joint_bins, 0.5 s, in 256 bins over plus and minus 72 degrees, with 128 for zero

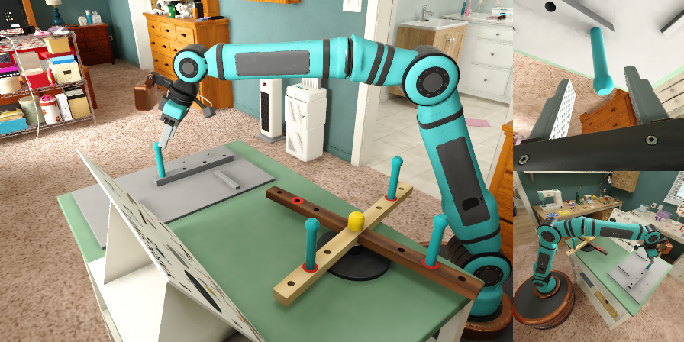R joints 54 20 72 0 62 0, 591 -719 148, 26 -35 -90, 80 60 0, 51. Camera 1105 103 555, -63 -60 -48, -68 73 -3

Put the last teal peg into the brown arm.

128 131 131 128 123 128 118
